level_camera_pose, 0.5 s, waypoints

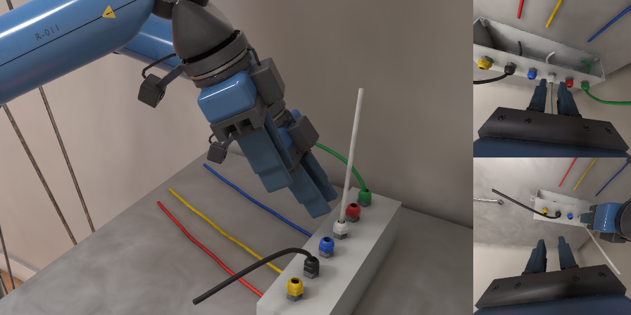R 44 303 498, 45 89 -5, 12 0 99, 26. L 117 420 609, 57 79 -23, 40 -2 92, 24. Base. Camera 549, 0 50 87, 100 0 0
R511576375545589495512500599026 L529605402557579477540498592024 B500500500

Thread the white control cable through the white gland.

R511576374 L518590407557579477540498592025
